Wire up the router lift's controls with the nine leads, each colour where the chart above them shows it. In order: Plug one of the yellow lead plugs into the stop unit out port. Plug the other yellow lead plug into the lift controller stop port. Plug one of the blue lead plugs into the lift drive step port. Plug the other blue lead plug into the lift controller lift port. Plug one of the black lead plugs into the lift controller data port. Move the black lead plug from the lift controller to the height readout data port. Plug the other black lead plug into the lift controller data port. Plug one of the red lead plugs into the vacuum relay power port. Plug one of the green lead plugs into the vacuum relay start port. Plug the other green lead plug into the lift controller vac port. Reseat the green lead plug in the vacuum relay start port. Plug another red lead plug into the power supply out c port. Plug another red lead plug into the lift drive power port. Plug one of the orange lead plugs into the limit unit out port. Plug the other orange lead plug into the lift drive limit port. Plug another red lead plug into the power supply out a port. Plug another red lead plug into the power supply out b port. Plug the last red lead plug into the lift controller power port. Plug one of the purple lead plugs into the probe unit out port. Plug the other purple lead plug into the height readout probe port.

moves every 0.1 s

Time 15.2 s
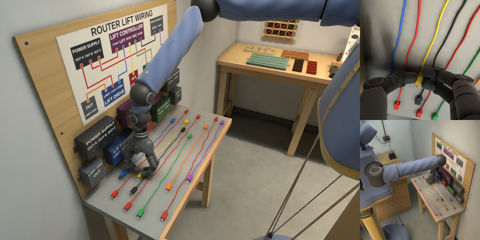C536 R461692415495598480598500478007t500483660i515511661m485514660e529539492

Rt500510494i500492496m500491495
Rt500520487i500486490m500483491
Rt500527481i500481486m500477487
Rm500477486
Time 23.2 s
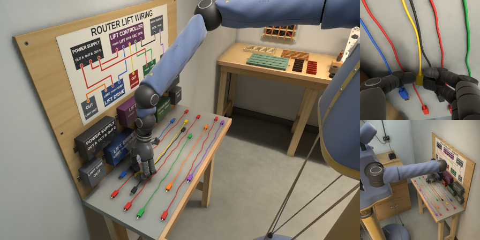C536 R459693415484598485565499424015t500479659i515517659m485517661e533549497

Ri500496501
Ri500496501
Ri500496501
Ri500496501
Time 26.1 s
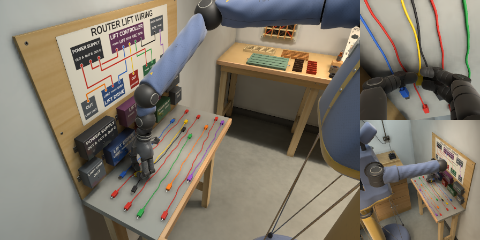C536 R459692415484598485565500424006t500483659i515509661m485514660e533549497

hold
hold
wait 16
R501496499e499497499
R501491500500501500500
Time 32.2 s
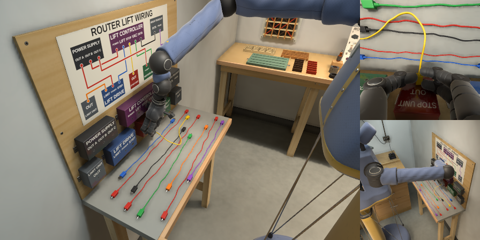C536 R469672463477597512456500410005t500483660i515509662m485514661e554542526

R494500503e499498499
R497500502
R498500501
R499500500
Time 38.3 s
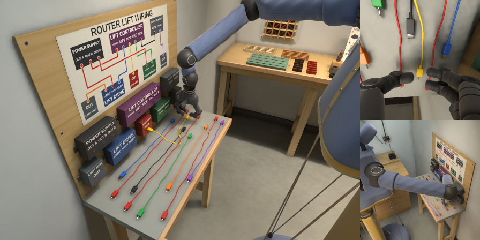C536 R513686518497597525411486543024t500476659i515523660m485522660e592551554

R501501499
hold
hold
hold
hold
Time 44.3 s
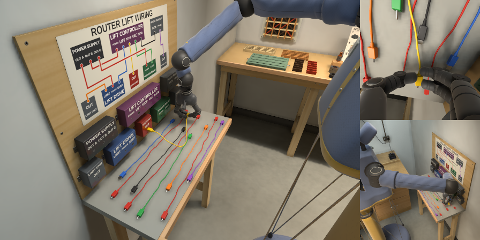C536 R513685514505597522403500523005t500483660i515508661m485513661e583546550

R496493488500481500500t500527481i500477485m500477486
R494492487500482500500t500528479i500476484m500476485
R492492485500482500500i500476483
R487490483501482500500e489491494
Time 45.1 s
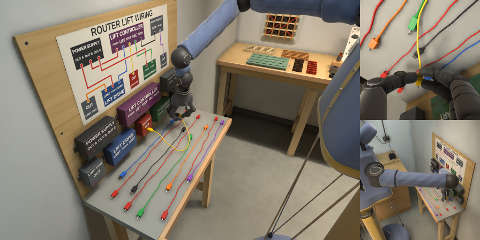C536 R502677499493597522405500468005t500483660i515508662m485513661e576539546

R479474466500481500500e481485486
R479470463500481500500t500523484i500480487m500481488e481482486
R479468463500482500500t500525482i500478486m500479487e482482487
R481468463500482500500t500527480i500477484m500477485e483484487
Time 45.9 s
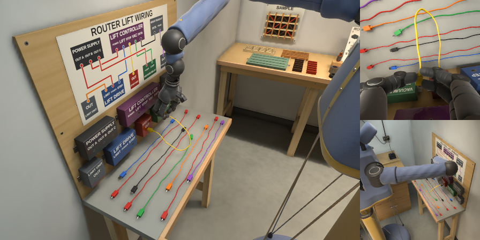C536 R485652470482597515436500423005t500483660i515508662m485514661e561523534

R485467467500483501500
R485473475500486500500
R484481485500489500500t500527479i500476484m500477485e492488490
R486490494t500525482i500479486m500479487e496494495
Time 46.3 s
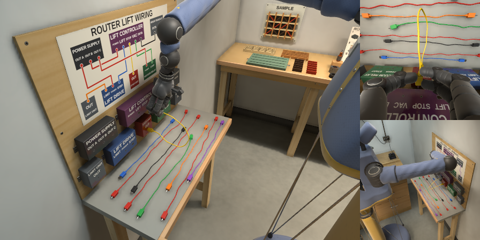C536 R479641460479597511454500411005t500483660i515508662m485514661e557516529

R490497500500498500500t500522485i500481488m500481489
R495499502
hold
R500498499
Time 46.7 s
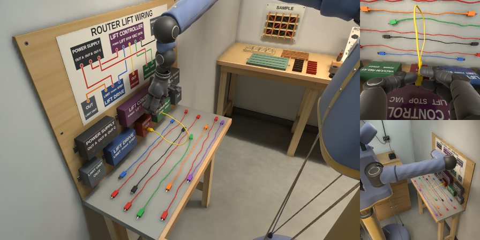C536 R476641460479597510456500410005t500483660i515508662m485513662e556516529

hold
hold
hold
R498499500
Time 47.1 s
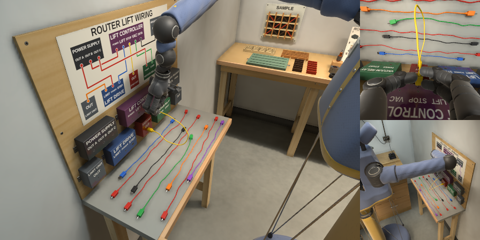C536 R475641460479597511455500410005t500483660i515508662m485513662e556516529

R494499501501499501500
R492498501
R492498501
R493498502
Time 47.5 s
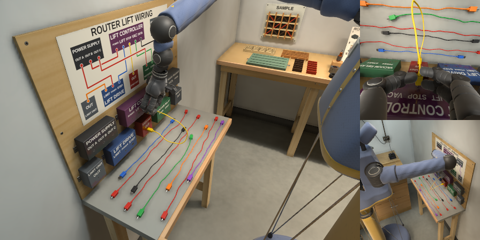C536 R472641461478597511456500410005t500483660i515508662m485513662e556516528

R494499502
R494499502
R493498502t500524483i500479486m500479487
R492499503t500527481i500477485m500478486
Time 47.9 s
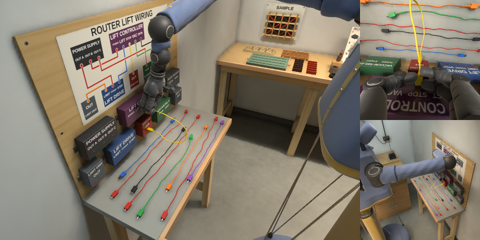C536 R470641462478597511456500410005t500483660i515508662m485513662e555516528

R491498503t500529478i500475483m500476484
R489498504
R488499505
R489499504
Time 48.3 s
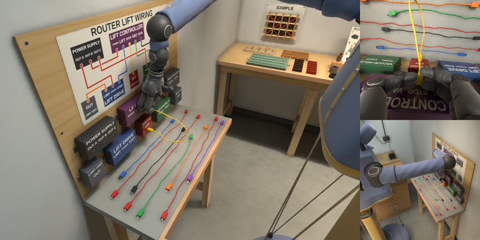C536 R469640463478597511457500410005t500483660i515508662m485513662e555517527

R489500504
R492500503
R495500501
R497500500e501499501
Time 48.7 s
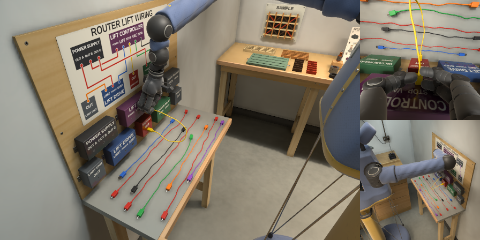C536 R469641463478597511457500410005t500483660i515508662m485513662e555517528

R499500499e501499501
R499500498
hold
hold
Rt500526481i500479485m500478486
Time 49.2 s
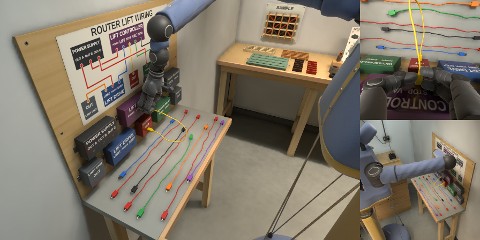C536 R469641463478597511456500410005t500483660i515508662m485513662e555516528

Rt500514489i500492492m500490492
Rt500499496i500509497m500504497
Rt500493499i500514499m500509499
Rt500492499i500515500m500510499
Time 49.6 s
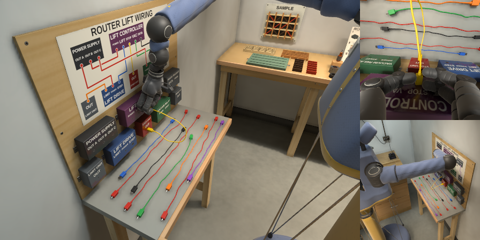C536 R468641463478597511456500410016t500479658i515517659m485518660e555516528

R501498498t500492501i500510501m500508501
Rt500497500i500503500m500503500
Rt500501500
hold
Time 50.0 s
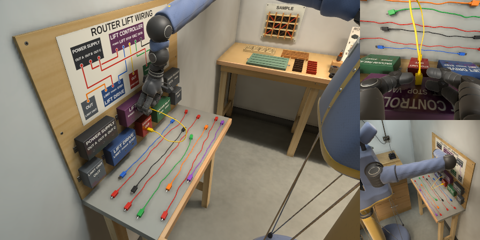C536 R468641463478597511456500410025t500476658i515523660m485523660e555516528

Rt500501500
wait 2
R501497498
R501494498
R504489497
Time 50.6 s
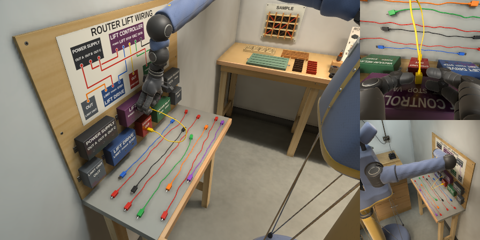C536 R469640463478597511456500410024t500476658i515523660m485523660e555516528

R509485494
R516483490
R524483486e506489504
R526486486e505491503
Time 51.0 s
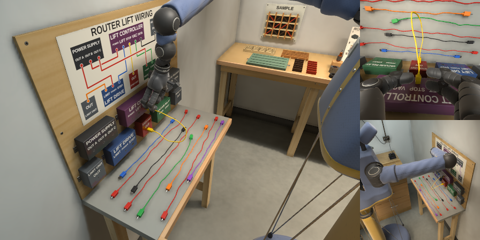C536 R476633459477597511456500410024t500476658i515523660m485523660e557512529

R521491489e504495503
R512495493
R505498496
hold
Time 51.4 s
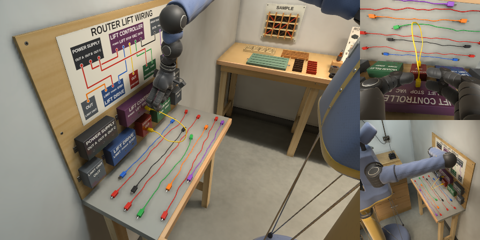C536 R481632457478597511456500410024t500476658i515523660m485523660e558510529

hold
hold
Rt500470513i500488504m500488504
Rt500479514i500480490m500480490
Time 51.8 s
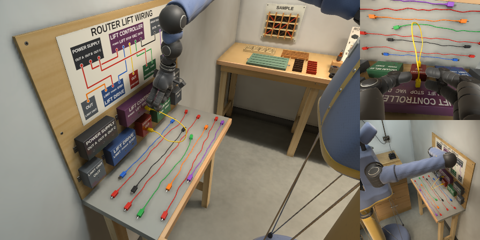C536 R481632457478597511456500410033t500462667i515518662m485518662e558510529

Rt500474512i500478487m500478487
Rt500469505i500479485m500479485
Rt500463501i500482483m500482483
Rt500464498i500484483m500484483
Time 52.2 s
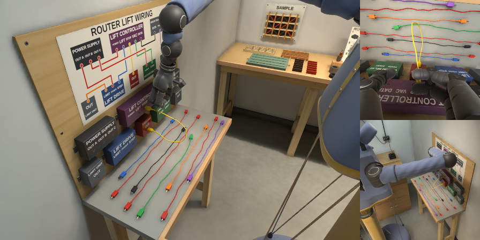C536 R481632457478597511456500410045t500424674i515491642m485492642e558510529

Rt500470494i500486481m500486481
Rt500474493i500488483m500488483
Rt500477491i500490486m500489486
Rt500484492m500493491
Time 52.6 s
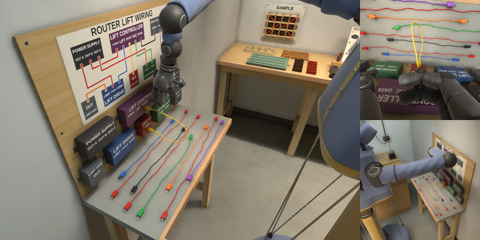C536 R481632457478597511456500410064t500390666i515477622m485477622e558510529

hold
hold
R501497494500496500500i500499499
R502496488500492499500
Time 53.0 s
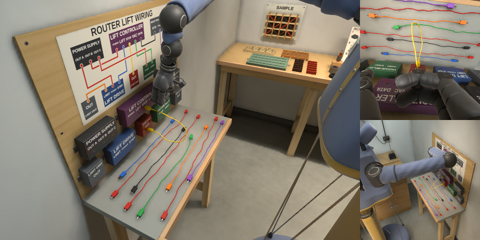C536 R481631456478597510460500409067t500385662i515475619m485475619e558510529

R503495481500487498500
R504495475501484497500
R504495472501482497500
R503496471501481497500e491497490
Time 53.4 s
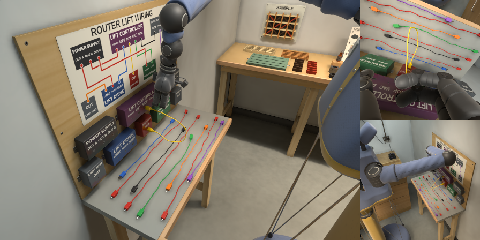C536 R482630446479598506482502402067t500385662i515475619m485475619e555508526

R502499472500480497500e491496489
R501501472501480497500e488499486
R499505471501480497500e486505485
R497510472501481497500e485508484
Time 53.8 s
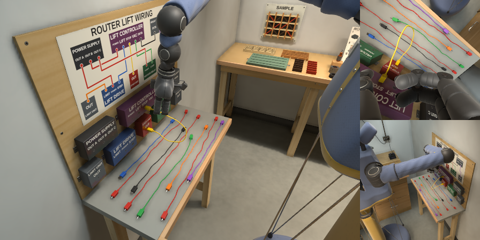C536 R482631434483598502512504401067t500385662i515475619m485475619e550507520

R495519473501481497500e484512483
R494527474502481498500e481517479
R493535476502481498500e481522479
R493541479502481498500e483525481
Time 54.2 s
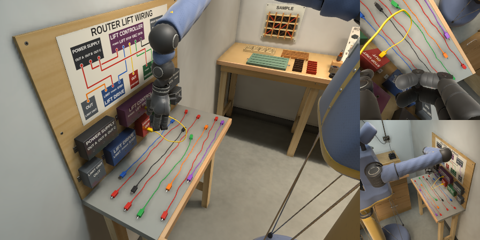C536 R479644424487599500539505408067t500385662i515475619m485475619e541513510

R495546482502481498500e484527481
R496547483502480499500
R498546483502480499500
R500544485503481499500
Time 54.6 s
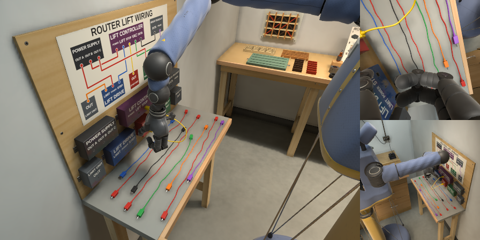C536 R478664417490599499564506423067t500385662i515475619m485475619e535524501

R502541485503481500500e487523478
R503539485503481500500e488520478
R503536486503481500500
R504533486503482499500
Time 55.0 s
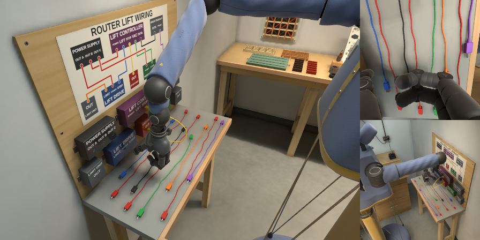C536 R478681411491600501583508444067t500385662i515475619m485475619e529533492

R503524488502486500500
R503516492501491500500
R502507495501495500500
hold
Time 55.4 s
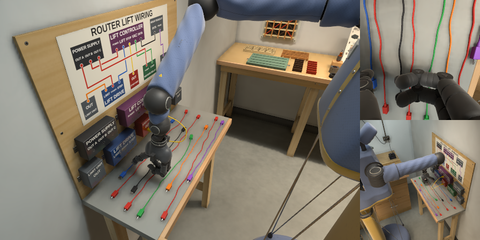C536 R479687409491600501589508455067t500385662i515475619m485475619e527537486

R501499499
hold
hold
R494503503
R487507506499500501500
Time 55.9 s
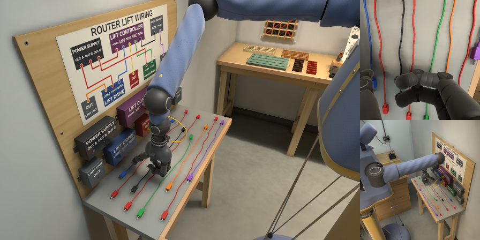C536 R478688409491600501589509455067t500385662i515475619m485475619e527538486

R482510509499501501500e500508499
R481510510
R483509509
R488509506
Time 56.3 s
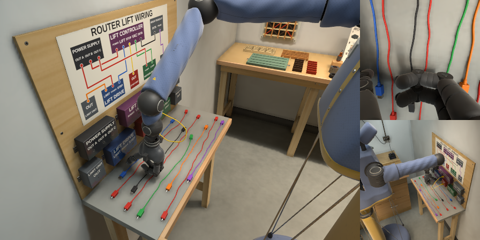C536 R471693414491600500589509454067t500385662i515475619m485475619e527540486

R494508502
R499508499
R507505495
R514501492
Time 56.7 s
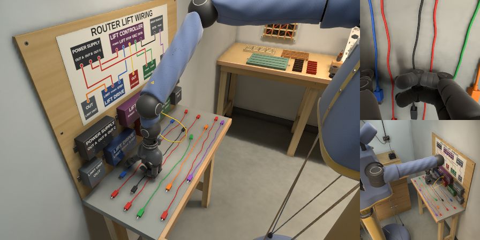C536 R470696414490600500589509454067t500385662i515475619m485475619e527543485

R523499487
R529499484t500501501
R531499482e500503499
R529498484e499501497
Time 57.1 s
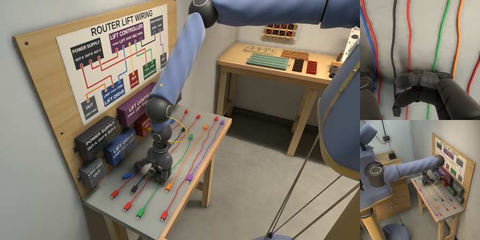C536 R481696408490599500588509454067t500385662i515475619m485475619e527544486

R518492490t500501500e499497498
R507484496e500491502
R502474498e500483503
R505469496t500499500
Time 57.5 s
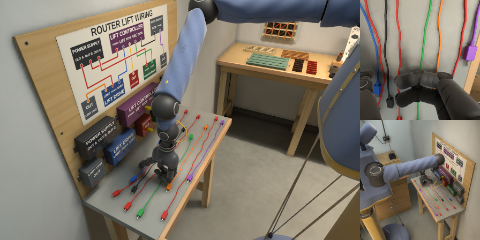C536 R486690406490599501588509454066t500386662i515475619m485475619e527539486

R508470495t500499500
R507475495
R504485497
R501494498
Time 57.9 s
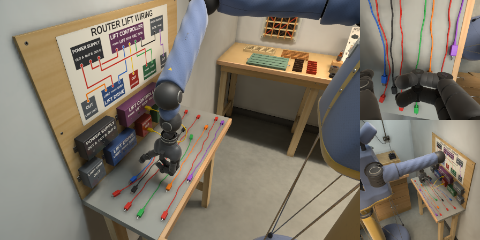C536 R488680404490599500588509454067t500385662i515475619m485475619e528533488

hold
hold
R501496499
R501493499
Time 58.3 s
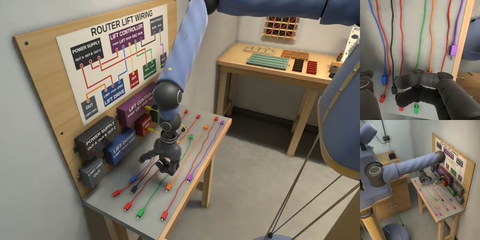C536 R488680404490600500589509454067t500385662i515475619m485475619e528532488

R500489499
R501487498
R501487498
R501490498
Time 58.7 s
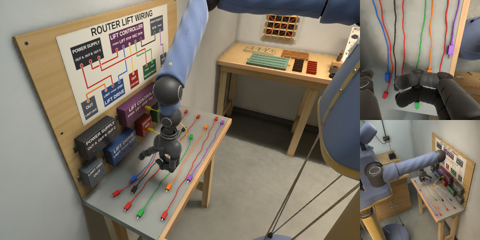C536 R488675404490600500588509454067t500385662i515475619m485475619e528529489

R500494499
hold
hold
hold
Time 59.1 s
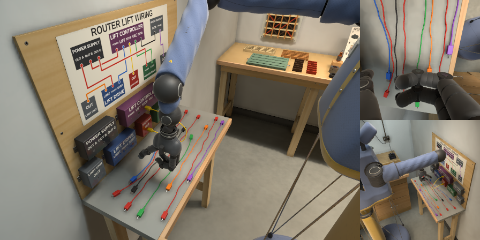C536 R488674404490600500589509454067t500385662i515475619m485475619e528528489

Rt500526513i500545551m500545551
Rt500550515i500580560m500579560
Rt500535511i500590548m500590548
Rt500508502i500570515m500570515
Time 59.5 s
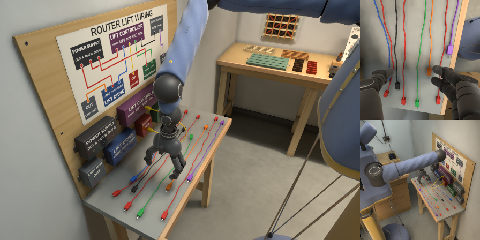C536 R488674404490600500589509454103t500426677i515551680m485551680e528528489

Rt500487500i500545501m500545501
Rt500485500i500530498m500529498
Rm500517498
Rt500496500m500508499
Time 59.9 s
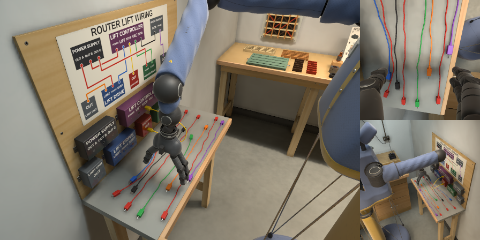C536 R488674404490600500589509454152t500409677i515590678m485588678e528528489

Rt500500501
Rt500499500m500501500
R499499499t500509500i500491500m500491500
R498499498500501500500t500511500i500487501m500488500
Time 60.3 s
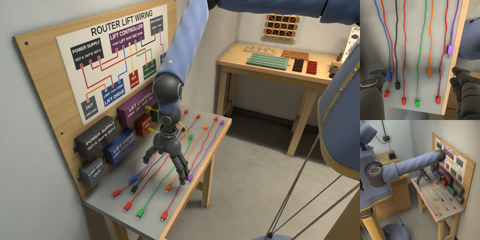C536 R488674405490600500588509454149t500414677i515585678m485585679e528528489

R495499498499502500500t500511499i500488500m500489499
R492499499498503500500t500508499i500489499m500490499
R490500499498503500500t500507499i500490499m500489499e501501502
R490500499499503500500t500506500i500489500m500488500e500503500
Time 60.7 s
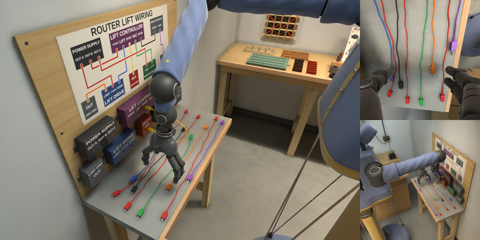C536 R484674404490600498587508451123t500425677i515570678m485570678e528529489

R490499499499503500500t500506500i500488500m500488500e500504500
R492499499499503500500t500507500i500487500m500487500
R492500500499503501500t500508500i500488500m500487500
R492500500498503501500t500508500i500488500m500487500
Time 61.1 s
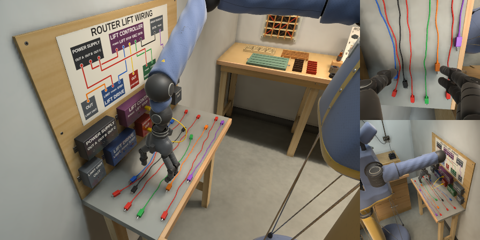C536 R480675404490599497584507447099t500433677i515556678m485555678e528530489

R493500501498503500500t500509500i500488498m500487498
R494499501499502500500t500509500i500488493m500488492
R494499500499502501500t500510500i500488488m500488487
R494499499499502501500t500510500i500487485m500488485
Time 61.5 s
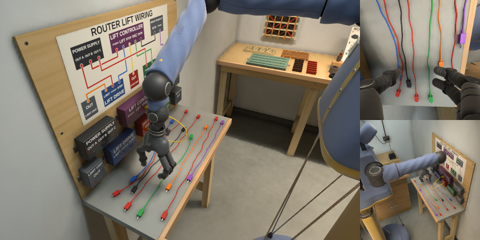C536 R477675405490599495582506444072t500445677i515539669m485538668e529531491

R494499500499502500500t500510499i500489489m500489490
R495499501499502500500t500512492i500490494m500490495
R495499501t500512486i500491498m500491498
R496499501500502500500t500512484i500494499m500494499
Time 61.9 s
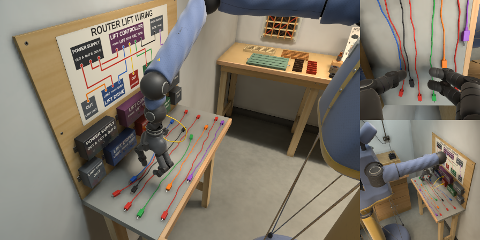C536 R475675406490599494581505442044t500460667i515527660m485527660e529532492

R496499501499502500500t500511489i500494500m500495500
R496500501t500508495m500497500
R496500501499501501500t500507499i500498500
R496500501t500505500
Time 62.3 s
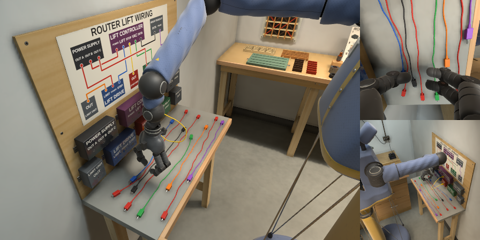C536 R473675407489599493580505440030t500471659i515523660m485523660e530533493

R497500501500502500500t500506500
R497499501500502500500t500504499i500498499m500499499
R497500500t500506497i500496498m500496498
R497500501499501500500t500501499i500499499m500499499
